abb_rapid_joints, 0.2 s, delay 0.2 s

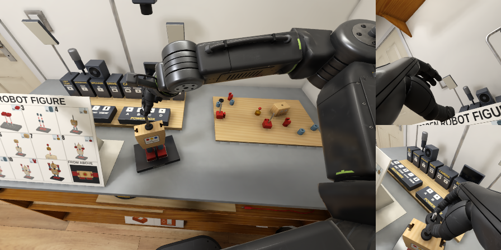R joints 109 33 -95 120 68 -62 100, 466 34 1068, -4 42 -91, 99 10 1, 12, tips 13 21 105, 13 53 106, 6 37 57, -9 35 51, -18 34 46. L joints 142 110 -116 137 48 -39 54, 460 363 1183, 78 -19 -59, -62 -13 -77, 50, tips 13 -8 104, 17 -71 106, 3 -70 105, -11 -71 102, -23 -72 92. Torso joints 684. Base. Head -12 48. Camera 130 -15 1352, 65 -14 -74, -21 -98 0
T_ROB_R: MoveAbsJ [109.4,32.6,-95.3,120.5,68.4,-61.6,100.2], vmax, fine, tool0;
T_ROB_R: g_MoveTo 11.9;
T_ROB_R: Set_thumb [13.1,20.6,104.7];
T_ROB_R: Set_index [13.0,53.3,105.6];
T_ROB_R: Set_middle [5.6,36.7,57.1];
T_ROB_R: Set_ring [-8.7,35.1,50.8];
T_ROB_R: Set_little [-17.7,34.0,45.8];
T_ROB_L: MoveAbsJ [141.9,110.0,-115.9,137.0,47.8,-39.3,54.4], vmax, fine, tool0;
T_ROB_L: g_MoveTo 49.6;
T_ROB_L: Set_thumb [12.5,-8.1,104.3];
T_ROB_L: Set_index [17.4,-70.7,105.6];
T_ROB_L: Set_middle [3.2,-69.8,104.8];
T_ROB_L: Set_ring [-10.6,-70.7,102.2];
T_ROB_L: Set_little [-23.1,-72.0,91.7];
Set_torso [683.6];
Set_base [0.0,0.0,0.0];
Set_head [-12.4,48.0];

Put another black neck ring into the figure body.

T_ROB_R: MoveAbsJ [103.6,32.6,-98.9,122.3,58.6,-59.8,104.5], vmax, fine, tool0;
T_ROB_R: g_MoveTo 0.0;
T_ROB_R: Set_thumb [13.2,26.3,103.6];
T_ROB_R: Set_index [13.6,47.6,103.5];
T_ROB_R: Set_middle [5.4,36.7,57.0];
T_ROB_R: Set_ring [-8.8,35.1,50.8];
T_ROB_R: Set_little [-17.2,34.0,45.9];
T_ROB_L: Set_thumb [12.5,-8.2,104.2];
T_ROB_L: Set_index [17.9,-70.8,105.6];
T_ROB_L: Set_middle [3.2,-70.3,105.3];
T_ROB_L: Set_ring [-10.6,-71.0,102.2];
T_ROB_L: Set_little [-23.2,-72.0,91.8];
Set_base [-0.1,-0.1,0.0];
